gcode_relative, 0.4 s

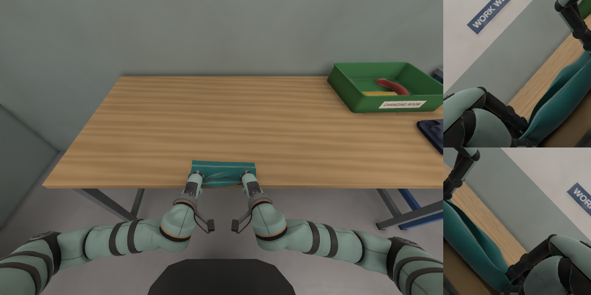R 417 -74 24, 54 8 -84, 83 13 55, 2, tips 12 29 105, 20 43 106, 4 43 107. L 416 71 23, 54 -7 -84, -83 11 -55, 5, tips 14 -26 106, 21 -43 106, 4 -45 107. Base. Head 0 43. Camera 150 0 541, 62 0 -78, 0 -100 0

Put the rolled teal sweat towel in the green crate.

T1 G91 G1 X0.0 Y0.0 Z0.0 A0.0 B0.0 C0.0 S0.0
T2 G91 G1 X3.3 Y-1.1 Z3.2 A0.0 B0.0 C0.0 S50.4
T2 M100 (thumb) -0.8 30.9 3.3
T2 M100 (index) -0.4 -33.4 1.2
T2 M100 (middle) -0.3 -25.6 0.1
